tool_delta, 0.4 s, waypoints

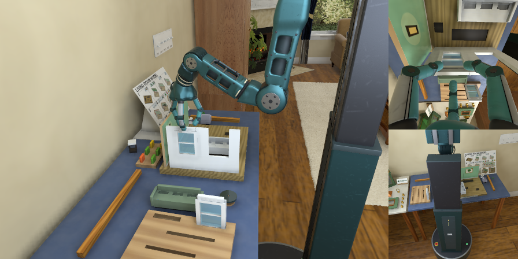R -50 415 889, 3 100 -8, 75 -8 -66, 48, tips 0 -32 152, 28 16 152, -28 16 152. Base. Camera 631, -2 44 90, 100 5 0

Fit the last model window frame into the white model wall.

R479529478503503483499t500500500i500500500m499500500 B500500500
